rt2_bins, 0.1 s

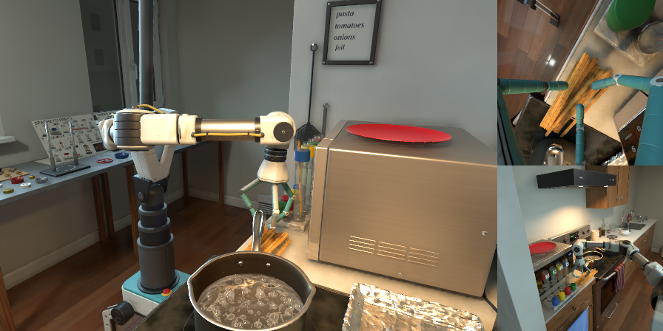R 655 -254 957, -4 -9 -100, 100 3 -5, 46, tips 0 -30 170, 25 14 170, -25 14 170. Base. Camera 949 -994 1384, -41 86 -29, 90 44 2

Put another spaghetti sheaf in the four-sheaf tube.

0 130 129 125 129 127 127 212 128 129 128 127 127 128 129 127 128 128 128 128
